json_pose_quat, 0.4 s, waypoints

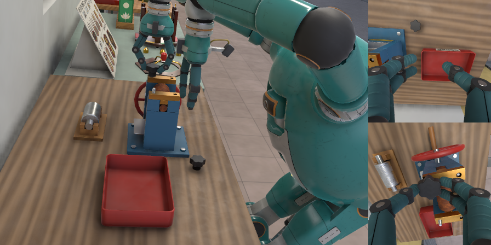R 504 -59 207, 1 1 -100, -98 18 -1, 30, tips 0 -24 145, 12 23 146, -12 22 146. L 431 185 225, 0 0 -100, 0 100 0, 42, tips 0 30 146, 12 -29 146, -12 -29 146. Base. Camera 581 1059 590, -15 -89 -44, -99 10 12
{"right": {"position": [0.504, -0.059, 0.207], "rotation": [0.005, -0.642, 0.767, 0.001], "gripper": 0.030, "thumb": [0.000, -0.024, 0.145], "index": [0.012, 0.023, 0.146], "middle": [-0.012, 0.022, 0.146]}, "left": {"position": [0.431, 0.185, 0.225], "rotation": [0.000, 0.001, -1.000, -0.001], "gripper": 0.042, "thumb": [0.000, 0.030, 0.146], "index": [0.012, -0.029, 0.146], "middle": [-0.012, -0.029, 0.146]}, "base": [0.000, 0.000, 0.000]}

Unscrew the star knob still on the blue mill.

{"right": {"position": [0.501, -0.060, 0.208], "rotation": [0.003, -0.909, 0.416, 0.000], "gripper": 0.029, "thumb": [0.000, -0.025, 0.145], "index": [0.012, 0.024, 0.146], "middle": [-0.012, 0.023, 0.146]}}
